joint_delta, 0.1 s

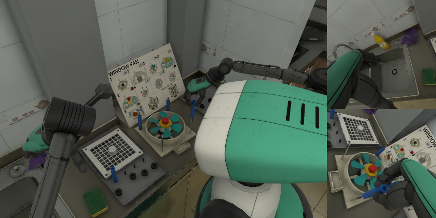R joints 84 122 -80 129 107 -50 -20, 335 -419 988, 1 0 -100, 92 38 1, 10, tips 15 34 125, 24 57 126, 6 60 125, -10 42 58, -22 41 53. L joints 106 49 -50 114 81 -114 57, 424 172 1247, 0 0 -100, -100 0 0, 96, tips 15 12 123, 21 -106 124, 4 -106 125, -13 -107 122, -28 -104 102. Torso joints 254. Base. Camera 59 356 1719, 35 -64 -69, -87 -49 1

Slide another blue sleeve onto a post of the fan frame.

R497499492500496509498490t501508498i499497499m500496498r500500500l501500500 B500500500
